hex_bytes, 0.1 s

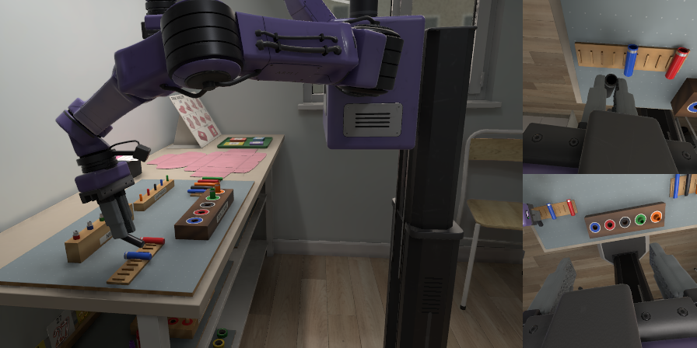R -214 6 899, 0 100 0, 13 0 99, 94. L -272 288 674, 24 97 -7, 28 0 96, 14. Base. Camera 1183, -1 26 96, 100 3 0

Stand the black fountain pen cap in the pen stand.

8008008008008008000007E48B77E28168D2865FFF800800800
